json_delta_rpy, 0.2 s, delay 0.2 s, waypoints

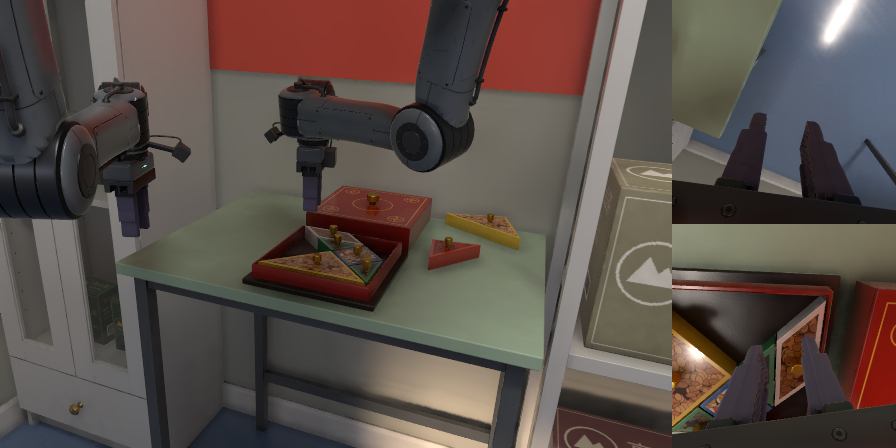R 459 -249 933, 0 0 -100, 81 -59 0, 32. L 452 96 934, 0 0 -100, -85 53 0, 31. Base. Camera -469 211 1269, 82 -46 -35, -47 -88 4

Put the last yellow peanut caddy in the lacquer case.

{"right": {"position": {"x": 0.1, "y": 0.5, "z": -0.2}, "rotation": {"roll": 0.4, "pitch": 0.0, "yaw": 0.0}}, "left": {"position": {"x": 0.4, "y": 0.2, "z": 0.1}, "rotation": {"roll": 0.6, "pitch": -0.1, "yaw": 0.0}}, "base": {"forward": -2.7, "left": -10.2, "turn_left": 3.8}}
